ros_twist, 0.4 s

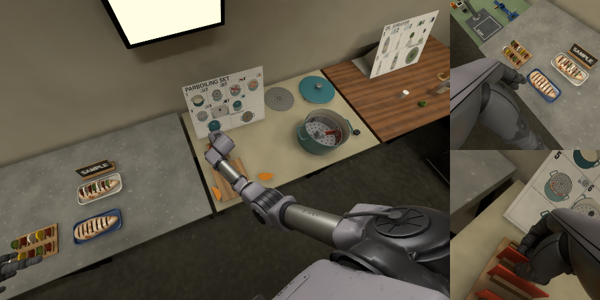R 583 -228 53, 0 0 -100, 98 -22 0, 14, tips 15 33 124, 22 61 125, 5 61 125, -11 40 66, -27 38 60. L 426 385 446, 3 -51 -86, -47 -77 44, 96, tips 15 12 123, 26 -105 124, 5 -106 125, -16 -106 122, -40 -102 103. Base. Head -35 66. Camera 209 -34 933, 33 -23 -91, -57 -82 0

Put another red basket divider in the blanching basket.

right_twist: {linear: {x: -0.001, y: 0.000, z: -0.001}, angular: {x: 0.00, y: 0.00, z: 0.00}}
right_gripper: {position: 0.006}
right_thumb: {thumb_x: 0.000, thumb_y: 0.012, thumb_z: 0.000}
right_index: {index_x: -0.001, index_y: -0.012, index_z: 0.000}
right_middle: {middle_x: 0.000, middle_y: -0.011, middle_z: 0.000}
right_ring: {ring_x: 0.000, ring_y: 0.000, ring_z: 0.000}
right_little: {little_x: 0.000, little_y: 0.000, little_z: 0.000}
left_twist: {linear: {x: 0.000, y: 0.000, z: 0.000}, angular: {x: 0.00, y: 0.00, z: 0.00}}
left_gripper: {position: 0.096}
left_thumb: {thumb_x: 0.000, thumb_y: 0.000, thumb_z: 0.000}
left_index: {index_x: 0.000, index_y: 0.000, index_z: 0.000}
left_middle: {middle_x: 0.000, middle_y: 0.000, middle_z: 0.000}
left_ring: {ring_x: 0.000, ring_y: 0.000, ring_z: 0.000}
left_little: {little_x: 0.000, little_y: 0.000, little_z: 0.000}
cmd_vel: {linear: {x: 0.000, y: 0.000}, angular: {z: 0.000}}
head: {pan: 0.00, tilt: 0.00}
